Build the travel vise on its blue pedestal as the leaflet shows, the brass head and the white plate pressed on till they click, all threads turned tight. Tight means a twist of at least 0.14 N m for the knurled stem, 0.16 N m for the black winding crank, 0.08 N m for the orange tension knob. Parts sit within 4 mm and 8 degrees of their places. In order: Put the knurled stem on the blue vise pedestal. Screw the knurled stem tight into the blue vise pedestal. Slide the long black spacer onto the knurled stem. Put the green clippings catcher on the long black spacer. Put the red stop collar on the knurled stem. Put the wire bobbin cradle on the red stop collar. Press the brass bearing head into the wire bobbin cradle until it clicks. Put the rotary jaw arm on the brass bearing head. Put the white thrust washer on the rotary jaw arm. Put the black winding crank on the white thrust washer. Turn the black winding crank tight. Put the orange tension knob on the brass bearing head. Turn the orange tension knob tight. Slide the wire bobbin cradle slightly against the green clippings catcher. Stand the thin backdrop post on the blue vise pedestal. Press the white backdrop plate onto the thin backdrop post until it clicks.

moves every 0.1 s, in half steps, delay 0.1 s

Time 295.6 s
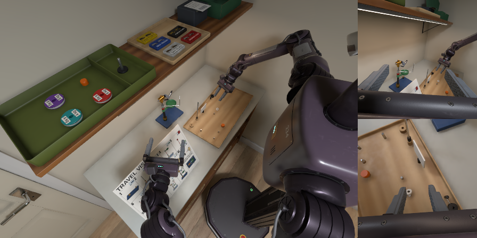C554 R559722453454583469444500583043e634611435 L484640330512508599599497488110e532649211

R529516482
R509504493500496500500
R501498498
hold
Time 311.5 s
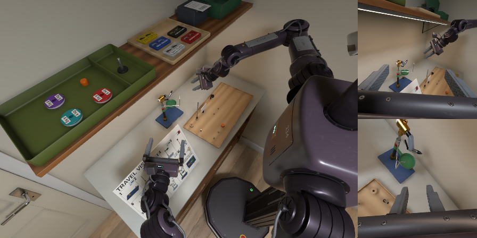C554 R514676437442576529487456589035e625601438 L483640330512508599599497488110e532648211

R507578518476524516500
R511576520480524517500
R515570522481526518500
R523566523482528516500
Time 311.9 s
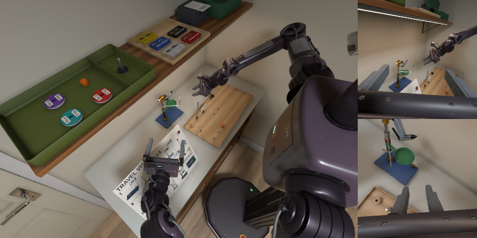C554 R515693442438573527509472596032e625605438 L484640330512508599599497488110e533648211

R531560524485530515500e494520499
R539552525489532515500e498520499
R547546529492534514500e498516499
R552540531495534513500e503518497
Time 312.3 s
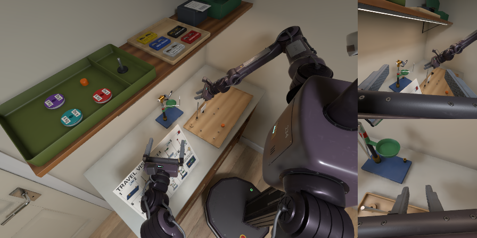C554 R521707448436569534533485593032e624609438 L484640330512508599599497488110e532649211

R557534531498534510500
R559530530499536508500
R560528532499536508500
R563528531499536508500
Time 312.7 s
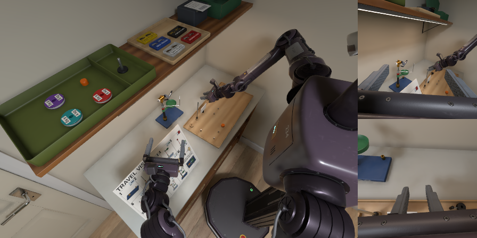C554 R533715455442565548558492581032e625612437 L484640330512508599599497488110e532648211

R564526529499536508500
R562526529499536508500
R558524527499534506500
R549520523500528504500
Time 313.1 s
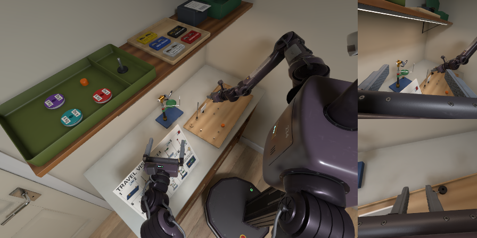C554 R547722463453563562579497562032e625614437 L484640330512508599599497488110e532648211

R538514518500520504500
R521506507501512503500
hold
R501498498500500500500
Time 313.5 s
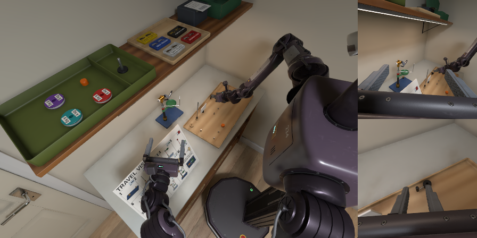C554 R555725467462562569588500548032e624616437 L484640330512508599599497488110e532648211

hold
hold
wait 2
R500498496
hold
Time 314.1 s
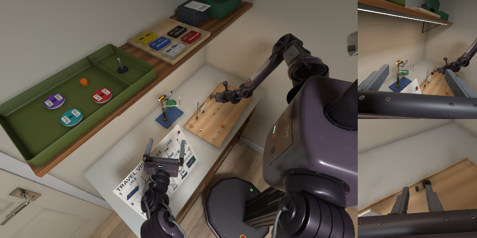C554 R555725467462562569588500548032e624616437 L484640330512508599599497488110e532648211

R500498496
hold
hold
hold
R498510506
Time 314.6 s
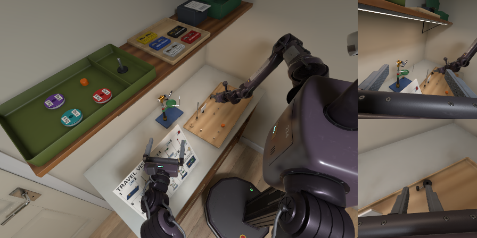C554 R555725466462562569588500548032e624616437 L484640330512508599599497488110e532648211

R493526512
R488538517
R487542521
R489536521
